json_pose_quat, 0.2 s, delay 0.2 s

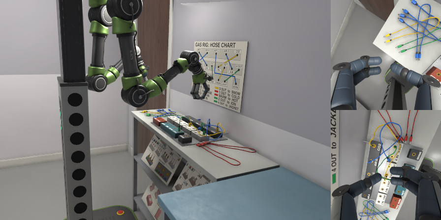R 520 -171 1063, 10 -10 -99, -94 -34 -7, 16, tips 0 -17 130, 12 16 131, -12 16 130. L 356 338 1060, 10 33 -94, 49 -84 -24, 17, tips 0 17 129, 12 -16 131, -12 -16 131. Base. Camera -230 -1314 1334, 41 88 -24, 91 -42 3
{"right": {"position": [0.520, -0.171, 1.063], "rotation": [0.010, 0.815, -0.575, 0.071], "gripper": 0.016, "thumb": [0.000, -0.017, 0.130], "index": [0.012, 0.016, 0.131], "middle": [-0.012, 0.016, 0.130]}, "left": {"position": [0.356, 0.338, 1.060], "rotation": [0.150, -0.955, -0.240, -0.090], "gripper": 0.017, "thumb": [0.000, 0.017, 0.129], "index": [0.012, -0.016, 0.131], "middle": [-0.012, -0.016, 0.131]}, "base": [0.000, 0.000, 0.000]}

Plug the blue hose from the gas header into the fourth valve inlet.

{"right": {"position": [0.519, -0.172, 1.048], "rotation": [0.007, 0.816, -0.576, 0.046], "middle": [-0.012, 0.015, 0.130]}, "left": {"position": [0.356, 0.337, 1.060], "rotation": [0.151, -0.955, -0.240, -0.091], "thumb": [0.000, 0.018, 0.130], "index": [0.012, -0.017, 0.131]}}
